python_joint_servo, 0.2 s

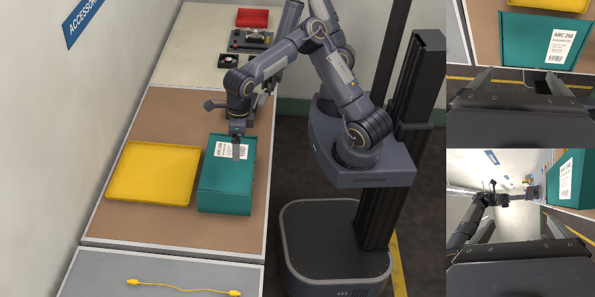R joints 20 26 10 139 95 65 -82, 369 -39 257, 36 93 0, 0 0 -100, 110. L joints -53 63 -101 90 -132 -86 128, 470 238 250, -1 0 -100, -16 -99 0, 110. Torso joints 519. Base. Camera 551 1307 1199, -2 -74 -67, -100 4 0
right.servo_j([0.352, 0.456, 0.169, 2.422, 1.652, 1.135, -1.427])
right.gripper.move(0.110)
left.servo_j([-0.927, 1.103, -1.759, 1.577, -2.308, -1.502, 2.235])
left.gripper.move(0.110)
torso.move(0.519)
base.move(0.000, 0.000, 0.000)

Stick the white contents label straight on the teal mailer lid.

finish()
